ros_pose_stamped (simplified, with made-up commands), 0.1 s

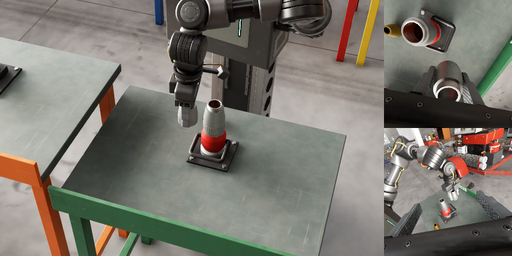R 402 -164 467, 34 88 -32, 93 -36 -1, 110. L 512 104 207, 2 0 -100, 95 30 2, 50. Camera 1477 623 1229, -63 -33 -70, -46 89 0
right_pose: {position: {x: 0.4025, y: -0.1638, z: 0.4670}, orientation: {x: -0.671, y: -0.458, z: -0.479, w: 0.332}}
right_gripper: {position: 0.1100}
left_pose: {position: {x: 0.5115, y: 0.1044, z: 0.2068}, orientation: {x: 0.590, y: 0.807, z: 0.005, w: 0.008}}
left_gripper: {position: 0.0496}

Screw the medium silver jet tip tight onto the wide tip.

right_pose: {position: {x: 0.4023, y: -0.1634, z: 0.4670}, orientation: {x: -0.671, y: -0.458, z: -0.479, w: 0.332}}
left_pose: {position: {x: 0.4543, y: 0.1262, z: 0.2307}, orientation: {x: 0.405, y: 0.914, z: 0.001, w: 0.001}}
left_gripper: {position: 0.0396}
